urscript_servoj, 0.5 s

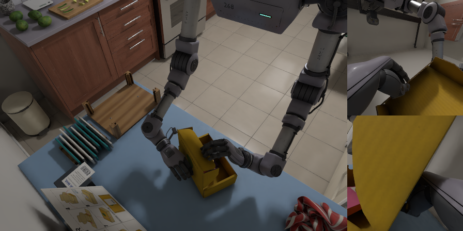R joints 14 -4 54 79 -68 -101, 435 9 64, 8 63 -77, 32 72 62, 13, tips 15 33 125, 22 60 125, 5 60 126, -12 61 121, -31 62 110. L joints -7 6 70 135 -79 -146, 383 50 193, 68 -72 -14, 11 29 -95, 3, tips 15 -43 123, 22 -61 126, 5 -61 124, -12 -56 122, -30 -56 109. Torso joints 736. Base. Camera 781 255 963, -48 -41 -78, -59 80 -6
servoj([0.2373, -0.0718, 0.9383, 1.3735, -1.1937, -1.7566]) # right
rq_move(222) # right
set_thumb([0.015, 0.033, 0.125]) # right
set_index([0.022, 0.060, 0.125]) # right
set_middle([0.005, 0.060, 0.126]) # right
set_ring([-0.012, 0.061, 0.121]) # right
set_little([-0.031, 0.062, 0.110]) # right
servoj([-0.1155, 0.0993, 1.2173, 2.3564, -1.3750, -2.5528]) # left
rq_move(247) # left
set_thumb([0.015, -0.043, 0.123]) # left
set_index([0.022, -0.061, 0.126]) # left
set_middle([0.005, -0.061, 0.124]) # left
set_ring([-0.012, -0.056, 0.122]) # left
set_little([-0.030, -0.056, 0.109]) # left
set_torso([0.736])
set_base([0.000, 0.000, 0.0000])

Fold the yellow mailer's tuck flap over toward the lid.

servoj([0.2328, -0.0721, 0.9462, 1.3708, -1.1955, -1.7536]) # right
rq_move(221) # right
set_index([0.022, 0.061, 0.126]) # right
set_middle([0.005, 0.061, 0.125]) # right
set_ring([-0.012, 0.062, 0.122]) # right
servoj([-0.1817, 0.1145, 1.3122, 2.3523, -1.3324, -2.4970]) # left
rq_move(248) # left
set_thumb([0.015, -0.042, 0.123]) # left
set_index([0.022, -0.062, 0.126]) # left
set_middle([0.005, -0.062, 0.124]) # left
set_ring([-0.012, -0.057, 0.122]) # left
